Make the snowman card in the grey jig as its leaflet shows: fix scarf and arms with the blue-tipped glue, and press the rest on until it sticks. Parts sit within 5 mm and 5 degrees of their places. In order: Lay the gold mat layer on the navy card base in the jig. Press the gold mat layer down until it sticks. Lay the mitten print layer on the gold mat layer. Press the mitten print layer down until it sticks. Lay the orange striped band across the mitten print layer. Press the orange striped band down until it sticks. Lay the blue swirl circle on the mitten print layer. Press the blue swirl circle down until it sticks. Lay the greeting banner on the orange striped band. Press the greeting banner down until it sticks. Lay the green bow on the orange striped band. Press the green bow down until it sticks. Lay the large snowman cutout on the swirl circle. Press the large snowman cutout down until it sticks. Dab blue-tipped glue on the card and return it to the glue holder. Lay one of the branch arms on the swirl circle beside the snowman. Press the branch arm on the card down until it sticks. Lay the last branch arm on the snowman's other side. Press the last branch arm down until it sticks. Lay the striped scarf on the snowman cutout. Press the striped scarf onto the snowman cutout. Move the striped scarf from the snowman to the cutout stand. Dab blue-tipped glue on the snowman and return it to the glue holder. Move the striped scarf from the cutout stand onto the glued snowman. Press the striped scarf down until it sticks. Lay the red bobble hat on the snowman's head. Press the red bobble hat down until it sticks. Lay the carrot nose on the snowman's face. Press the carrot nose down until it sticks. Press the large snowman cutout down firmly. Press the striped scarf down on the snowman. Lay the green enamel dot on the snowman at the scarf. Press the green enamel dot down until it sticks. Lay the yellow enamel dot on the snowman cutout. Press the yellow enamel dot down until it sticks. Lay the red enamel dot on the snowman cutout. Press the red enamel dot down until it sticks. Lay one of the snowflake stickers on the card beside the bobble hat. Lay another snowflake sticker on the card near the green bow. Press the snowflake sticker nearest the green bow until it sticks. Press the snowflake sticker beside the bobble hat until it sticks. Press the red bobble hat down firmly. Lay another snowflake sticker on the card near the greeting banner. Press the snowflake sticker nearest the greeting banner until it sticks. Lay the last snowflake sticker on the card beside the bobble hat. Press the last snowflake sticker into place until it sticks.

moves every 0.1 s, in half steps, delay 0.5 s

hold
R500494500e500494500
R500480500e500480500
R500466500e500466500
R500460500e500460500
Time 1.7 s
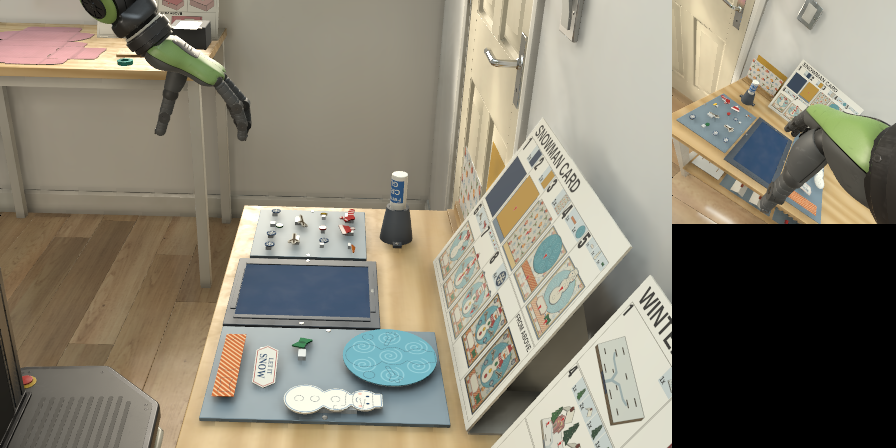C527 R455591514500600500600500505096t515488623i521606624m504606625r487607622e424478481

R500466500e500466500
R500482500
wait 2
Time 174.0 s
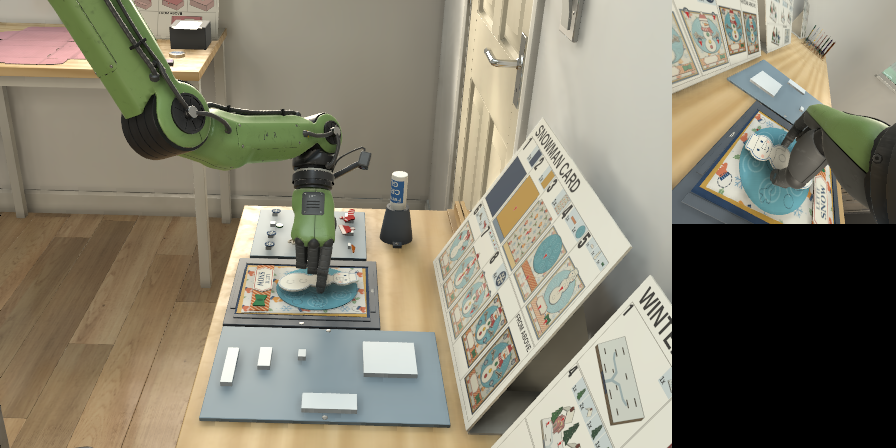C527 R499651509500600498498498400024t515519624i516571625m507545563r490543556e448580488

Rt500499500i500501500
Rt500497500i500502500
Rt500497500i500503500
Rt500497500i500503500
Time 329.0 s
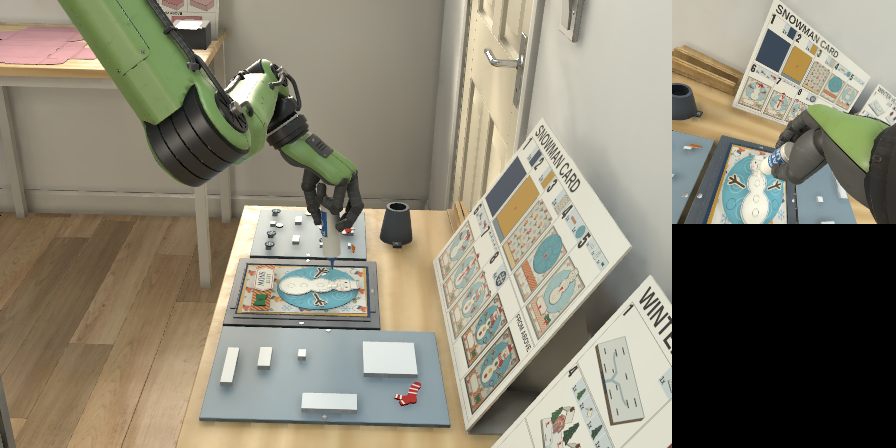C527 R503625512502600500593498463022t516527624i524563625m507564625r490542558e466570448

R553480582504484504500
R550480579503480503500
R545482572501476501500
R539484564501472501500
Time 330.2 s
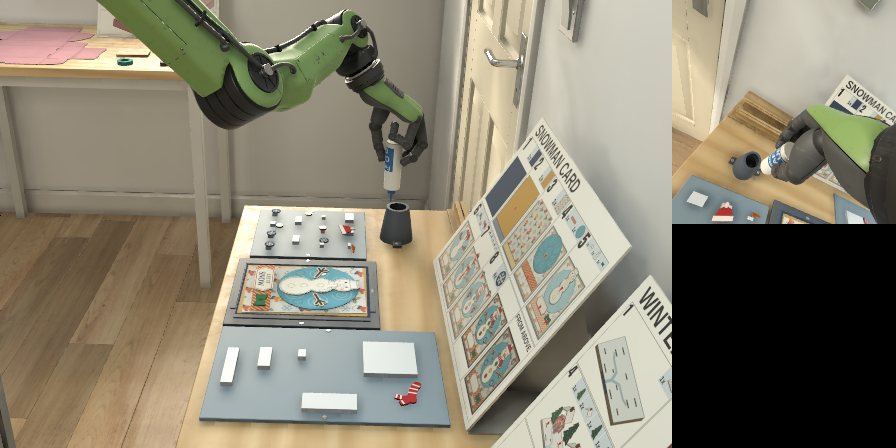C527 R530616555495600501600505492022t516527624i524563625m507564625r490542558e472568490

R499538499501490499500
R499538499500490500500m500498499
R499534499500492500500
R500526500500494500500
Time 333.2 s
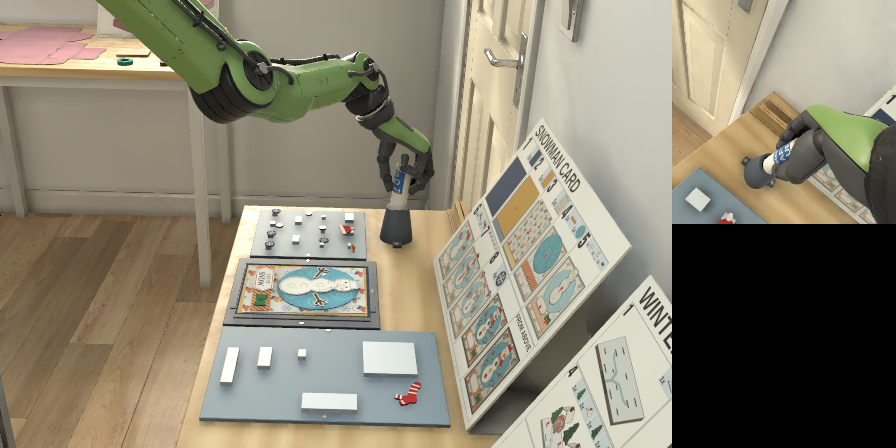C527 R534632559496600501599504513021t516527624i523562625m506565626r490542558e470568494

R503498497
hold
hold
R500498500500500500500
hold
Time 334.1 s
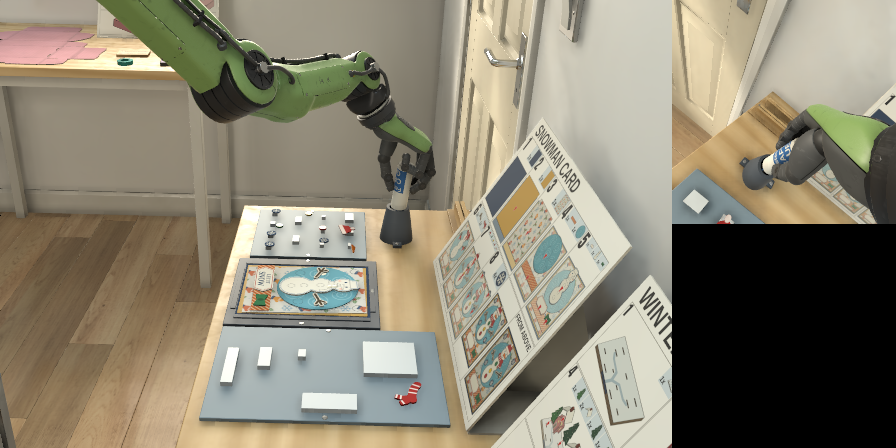C527 R534631559496600501599504513021t516527624i524562625m506564626r490542558e470568494

R500498497499498499500
R499498499500496497500
R499500499500494497500
R497500500500494497500
R497500500500494497500
R499500501500494497500
R499500501500494497500
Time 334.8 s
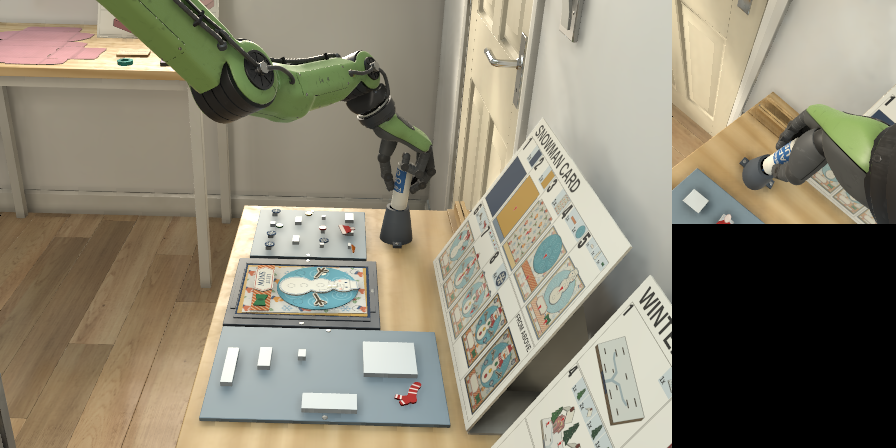C527 R534631559496600501599504514021t515527624i524562625m506564626r490542558e470568494

R499500501500494497500
R497500500500494497500
R497500500500494497500
R497500500500494497500
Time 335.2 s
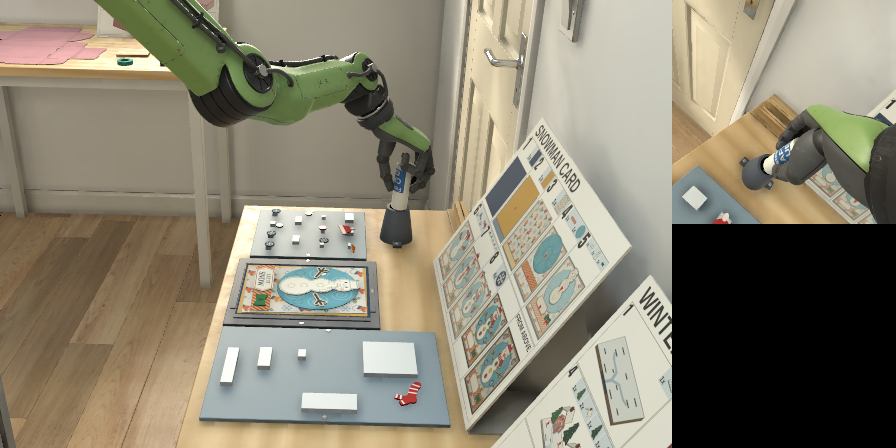C527 R534631559498600501598502518021t515527624i524562625m506564626r490542558e470569493

R497498500500494497500
R499498501500494497500
R499500501501494499500
R499500501501494499500
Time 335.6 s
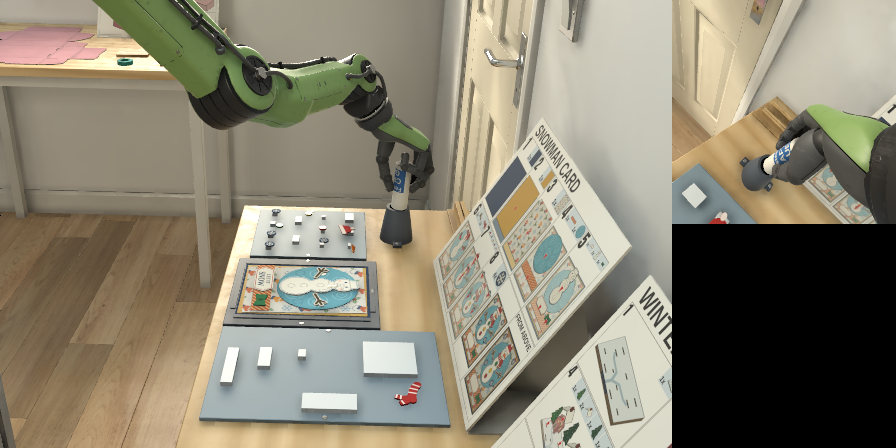C527 R533631559500600500597500522021t515527624i524562625m506564626r490542558e469569491

R497500500500494497500
R497500500500494497500
R497500500500494497500
R499498501500494497500
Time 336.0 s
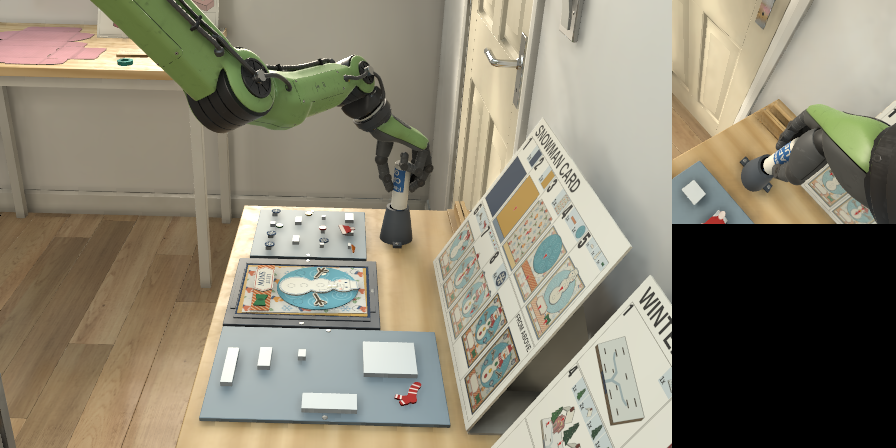C527 R533631559502600500596498527021t515527624i524562625m506564626r490542558e469570490

R499498501501494499500
R497500500503494497500
R497500500
R497500500499496499500
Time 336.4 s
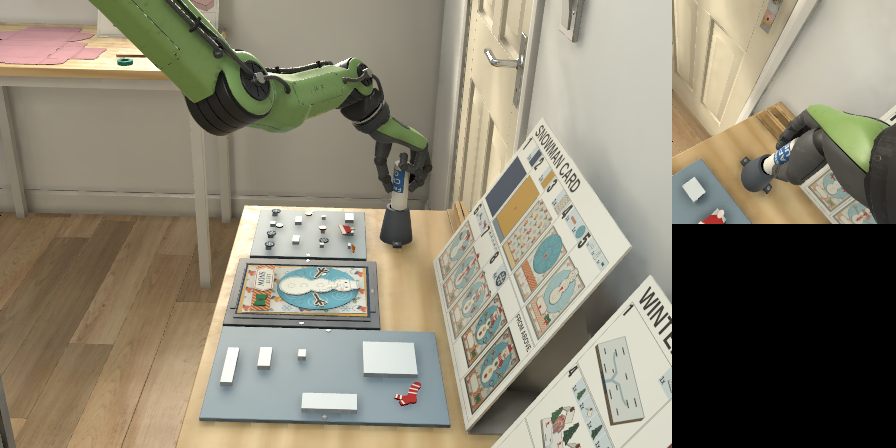C527 R533631559504600501595496531021t515527624i524562625m506564626r490542558e469570489

hold
R499500501500500500500
R500500500
hold
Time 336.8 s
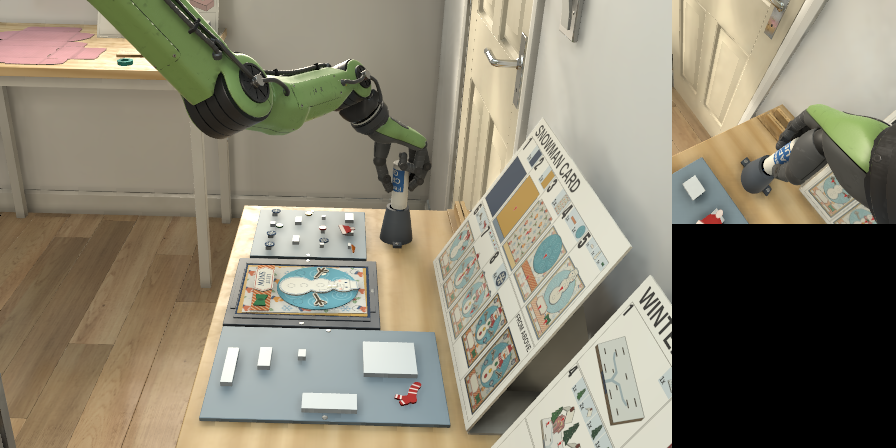C527 R533631559506600502594494534021t515527624i524562625m506564626r490542558e469571487

hold
hold
Ri500499500m500494498
R497500500
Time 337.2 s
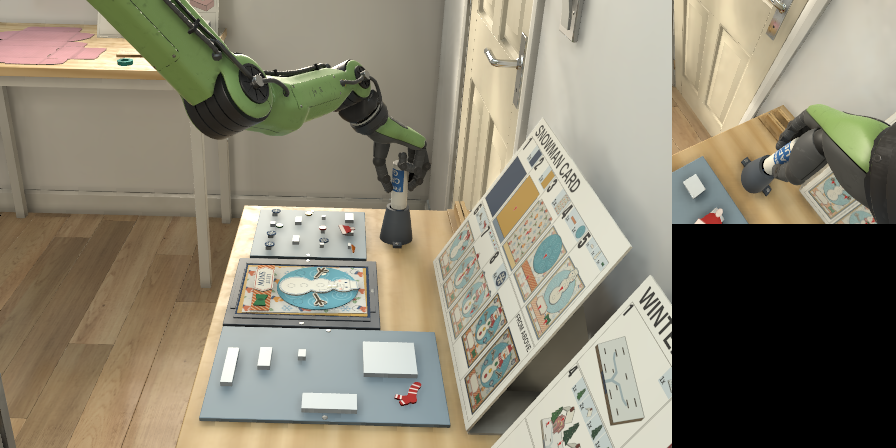C527 R533631559506600501593494535021t515527624i524562625m506564626r490542558e469571487

hold
hold
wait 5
R500500503500498500500
R502502504
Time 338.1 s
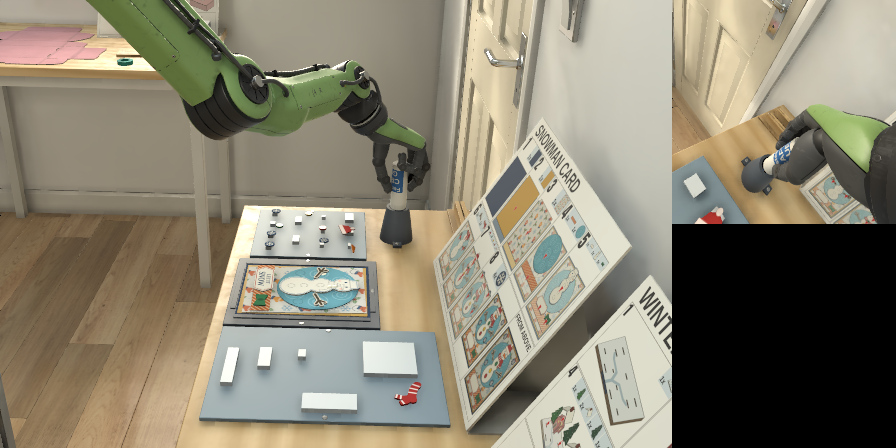C527 R532631559506600502593494535021t515527624i524562625m506564626r490542558e469571487

R500506503500498500500
R500508500500498500500
R500506500
R500506500500498500500
R500508500
R499510499500498500500
R500510500
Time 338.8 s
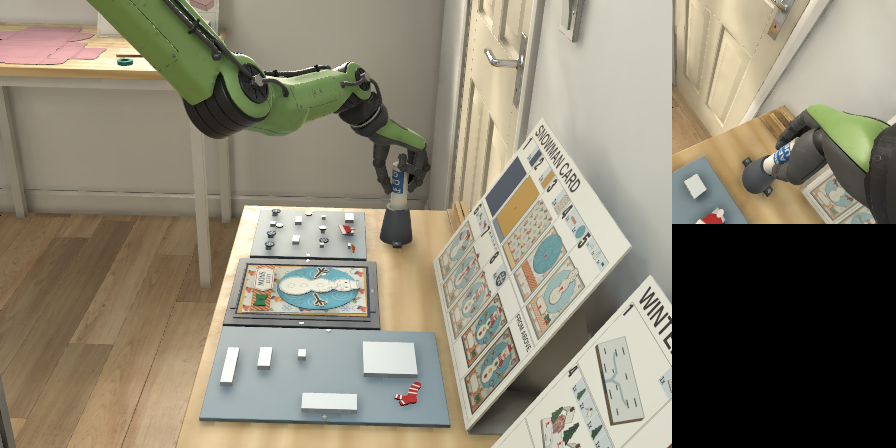C527 R532632560506600501593494536021t515527624i524562625m506564626r490542558e468571488

R500510500500496500500
R500510500
hold
R499502501
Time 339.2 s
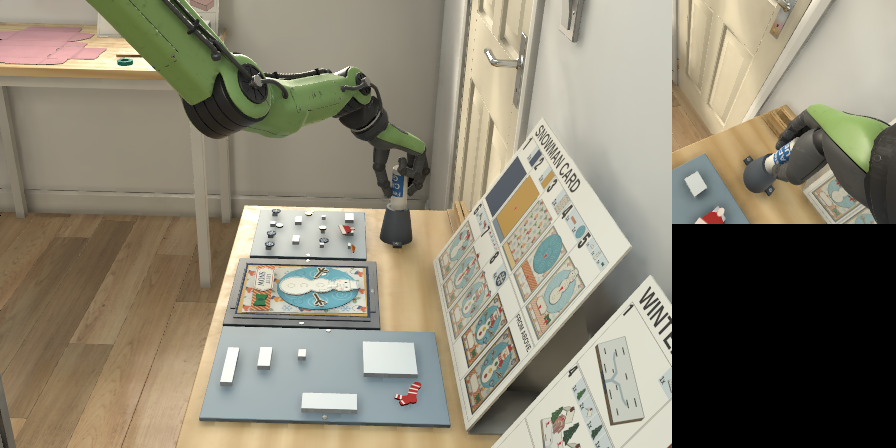C527 R533634560506600501593494537021t515527624i524562625m506564626r490542558e468571488

hold
hold
hold
R500500500
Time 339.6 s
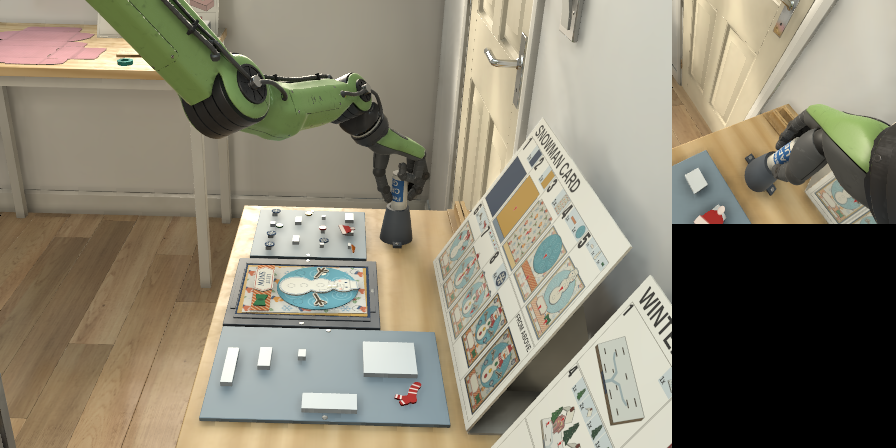C527 R533636560506600502592494539021t515527624i524562625m506564626r490542558e468571488

R500502500500498500500
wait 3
R500500500t500504500m500497499
Rt500499500i500499500m500499500
Rt500499500i500502500m500502500
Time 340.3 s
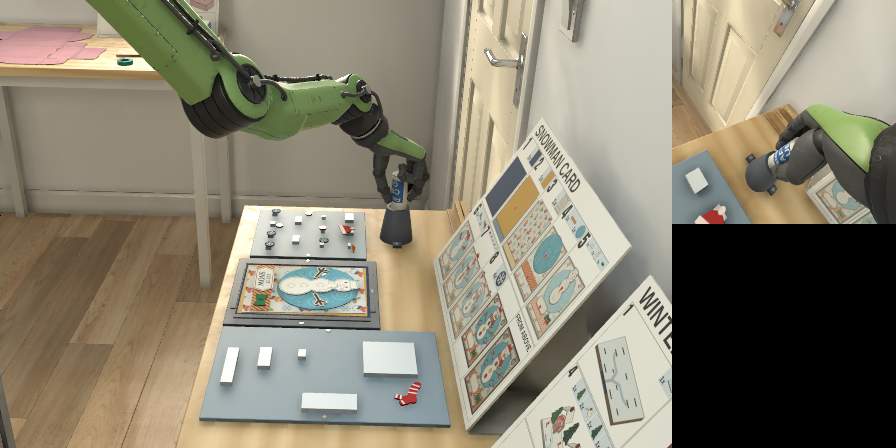C527 R533637560506600502592494540021t515527624i524562625m506564626r490542558e468571489

Rt500498500i500503500m500503500
Rt500497500i500505500m500504500
Rt500492500i500510500m500509500r500499502
Rt500492500i500512500m500510500r500499505
Rr500499506
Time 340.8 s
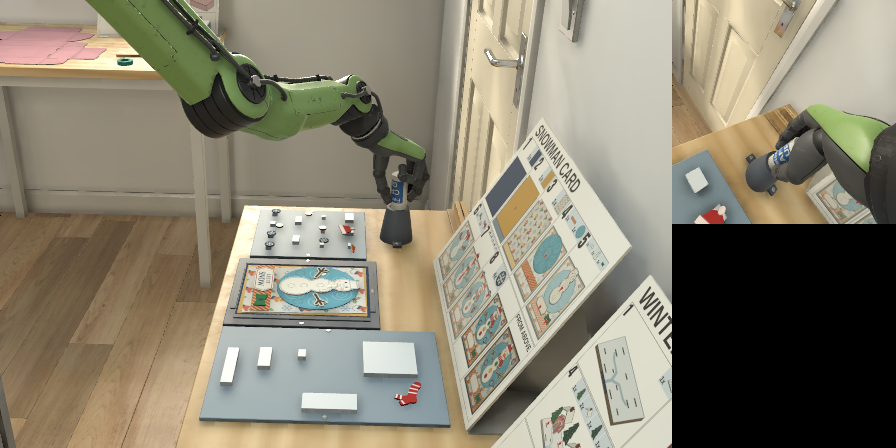C527 R533637560506600502591494540023t515525625i524562625m506565626r490542558e468571489

Rr500499505
Rr500499503
Rr500499502
hold
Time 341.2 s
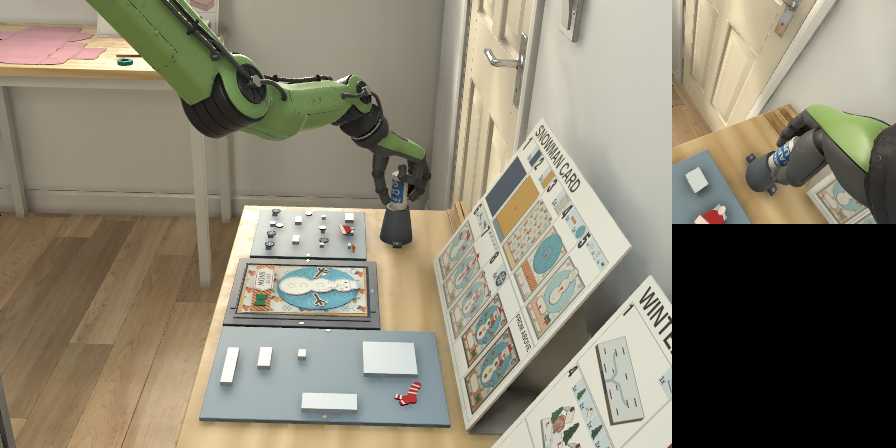C527 R533637560506600502591494540036t515520624i524570625m506572626r490542559e468571489

R500492500500504500500r500500501
R500478500500510503500
R500466500499514504500
R499460501499516504500
R499460501499518504500
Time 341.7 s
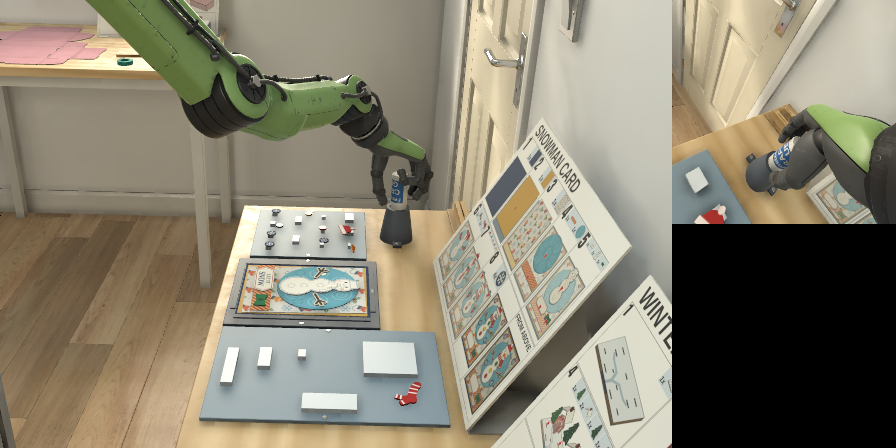C527 R533637560506600502591494540046t515516624i524577625m506577626r490540565e468571489

R500460500499518504500
R500460500499518504500
R500464500499518504500
R499472501499512504500
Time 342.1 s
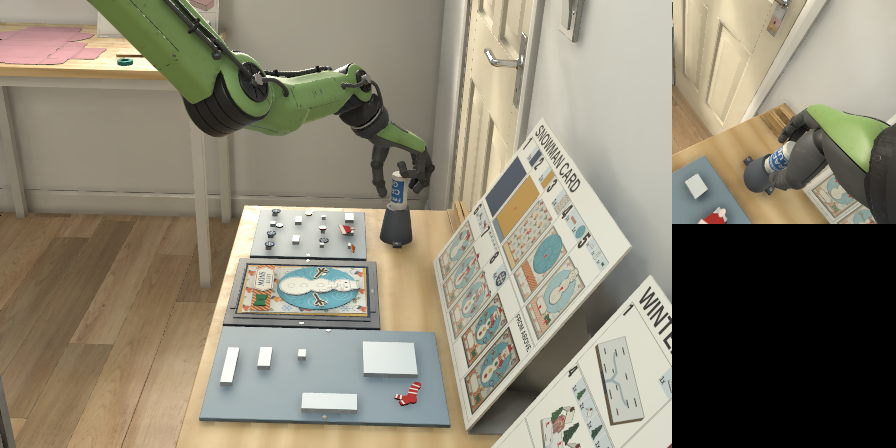C527 R532632560504600501594496533046t515516624i524577625m506577626r490540566e468571489

R500486500499506501500
R500496500
hold
hold
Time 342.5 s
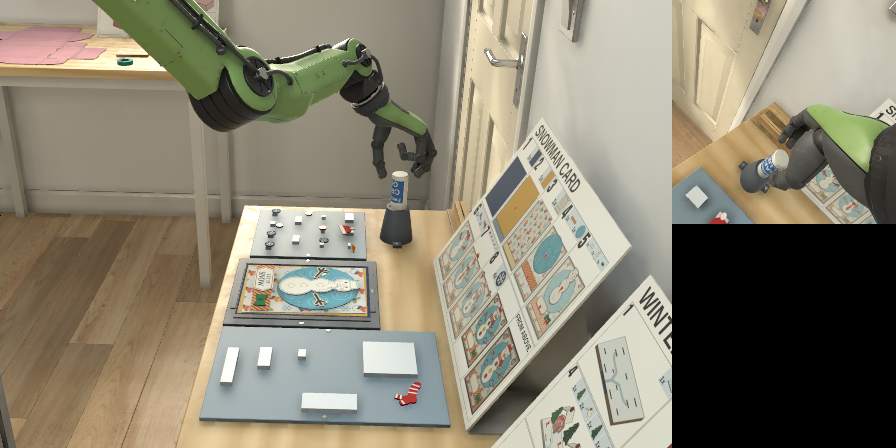C527 R532624560501600500598499521046t515516624i524577625m506577626r490540566e470569490

Rt500499500i500502500m500499499
Rt500493501i498509502m499490495
Rt500483501i495519501m499477480
Rt500477499i494520499m500470462
Rt500479498i494518497m501478459
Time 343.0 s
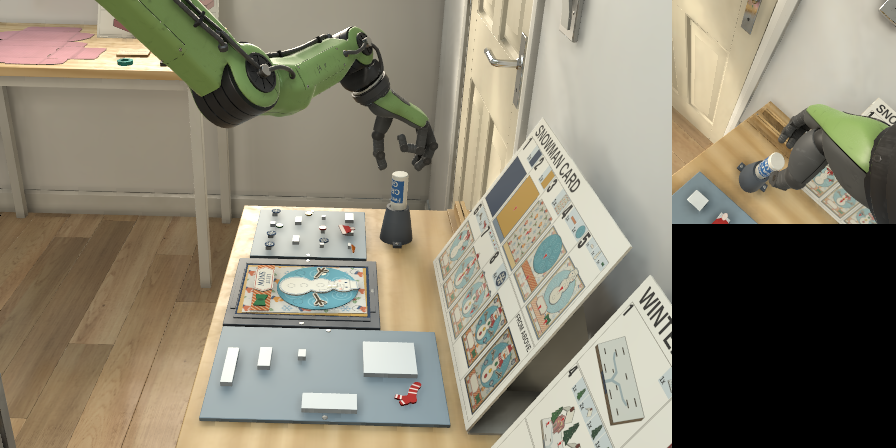C527 R532621560500600500599500517046t515516624i524577625m506577626r490540566e471568491

Ri496511497m501491471
hold
Rm500500495
hold
Rt500508502i499492502
